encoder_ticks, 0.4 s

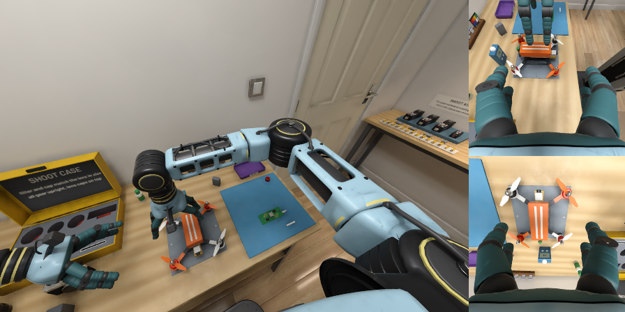R joints 90 14 -93 98 89 -87 -6, 406 23 999, 0 0 -100, 0 100 0, 112, tips 19 -66 131, 19 66 131, -19 66 131, -19 -66 131. L joints 60 84 -77 117 132 -55 11, 388 189 1006, 0 -79 -62, -100 0 0, 112, tips 19 66 131, 19 -66 131, -19 -66 131, -19 66 131. Torso joints 753. Base. Camera 132 -38 1460, 67 -32 -67, -42 -91 0
3069,2208,989,3168,3060,1059,1984,112,19,-66,131,19,66,131,-19,66,131,-19,-66,131,2736,3000,1171,3376,3552,1418,2168,112,19,66,131,19,-66,131,-19,-66,131,-19,66,131,753,0,0,2048

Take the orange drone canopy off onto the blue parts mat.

3070,2205,989,3170,3059,1058,1989,112,19,-66,131,19,66,131,-19,66,131,-19,-66,131,2734,3007,1170,3380,3556,1419,2163,112,19,66,131,19,-66,131,-19,-66,131,-19,66,131,753,22,-24,2042
